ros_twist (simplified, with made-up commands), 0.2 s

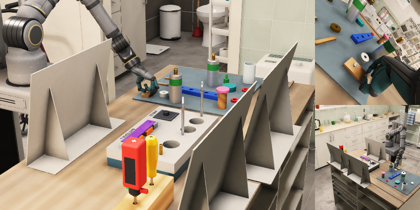R 326 341 18, 0 0 -100, 100 1 0, 7, tips 14 25 90, 15 54 91, 5 36 63. Base. Camera 1145 -1138 689, -43 81 -39, 89 46 -1

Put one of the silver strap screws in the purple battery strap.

twist: {linear: {x: 0.000, y: 0.000, z: 0.000}, angular: {x: 0.00, y: 0.00, z: 0.00}}
gripper: {position: 0.003}
thumb: {thumb_x: -0.004, thumb_y: 0.020, thumb_z: 0.002}
index: {index_x: 0.000, index_y: -0.022, index_z: 0.002}
middle: {middle_x: 0.000, middle_y: 0.000, middle_z: 0.000}
cmd_vel: {linear: {x: 0.000, y: 0.000}, angular: {z: 0.00}}
